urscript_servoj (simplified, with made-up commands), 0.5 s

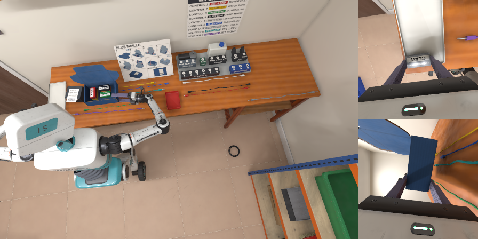R joints 48 66 -73 89 -5 60 -24, 459 -168 914, 15 99 -2, -1 -2 -100, 73. L joints 100 86 -109 133 -100 80 -129, 334 350 832, 10 1 -99, 7 -100 -1, 80. Torso joints 301. Base. Camera -200 -592 2217, 32 -3 -95, -10 -100 0
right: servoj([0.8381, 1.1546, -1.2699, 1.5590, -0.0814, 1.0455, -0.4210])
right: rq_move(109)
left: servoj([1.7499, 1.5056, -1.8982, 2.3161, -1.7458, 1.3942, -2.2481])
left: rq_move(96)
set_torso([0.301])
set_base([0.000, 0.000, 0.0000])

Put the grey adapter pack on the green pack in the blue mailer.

right: servoj([0.8311, 1.1508, -1.2659, 1.5541, -0.0713, 1.0523, -0.4345])
right: rq_move(128)
left: servoj([1.8437, 1.5101, -1.7700, 2.3186, -1.5896, 1.5527, -2.2670])
left: rq_move(111)
set_base([0.000, 0.000, 0.0003])
